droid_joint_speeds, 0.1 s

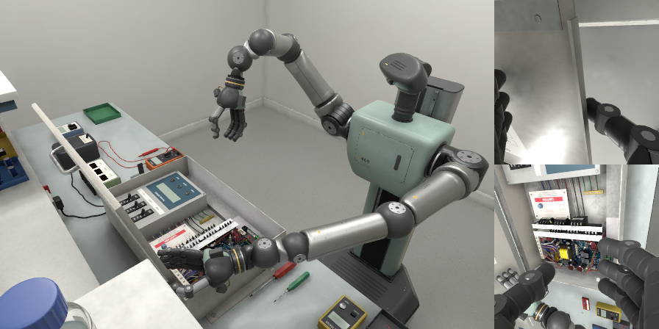R joints 160 37 -135 84 -76 41 -49, 587 -318 348, 39 10 -91, -92 4 -39, 41, tips 0 -31 145, 23 29 147, 0 29 147, -23 29 147. L joints 88 -1 -90 30 0 -8 -6, 964 -46 218, 92 -38 -4, 39 92 10, 69, tips 0 13 143, 23 -74 147, 0 -74 147, -23 -74 147. Torso joints 542. Camera 1138 430 874, -54 -62 -57, -75 66 -1

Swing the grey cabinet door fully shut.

[0.02, 0.02, 0.00, 0.02, -0.01, -0.01, 0.01, 0.67, 0.000, 0.000, 0.000, 0.000, 0.000, 0.000, 0.000, 0.000, 0.000, 0.000, 0.000, 0.000, 0.07, 0.23, 0.05, 0.44, 0.05, -0.15, -0.01, 0.57, 0.000, -0.041, -0.015, 0.000, 0.000, 0.000, 0.000, 0.000, 0.000, 0.000, 0.000, 0.000, 0.001]
